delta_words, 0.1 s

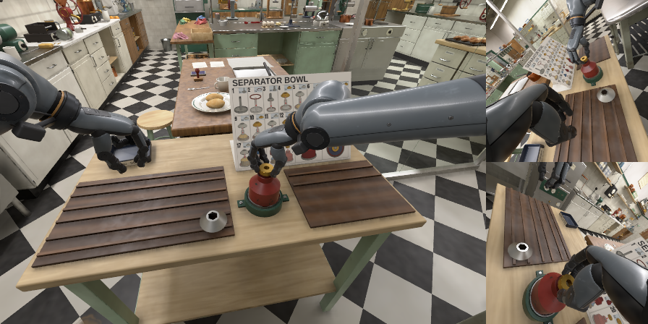R 60 362 409, 2 100 1, -81 1 59, 27, tips 17 26 123, 26 69 124, 6 72 125, -14 65 121. L -241 295 353, 1 100 0, -75 0 -67, 19, tips 17 -29 124, 25 -65 125, 6 -64 124, -13 -40 67. Base. Head 3 40. Camera 494, 0 64 77, 100 0 0

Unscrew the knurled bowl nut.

R right 4 down 1 away 3 tipnear 1 ccw 19 close 15t504536485i498479493m500484495r500500500 L right 1 away 1 tipaway 0 open 1t500500500i500500499m500500500r500500500 B500500500 E499500
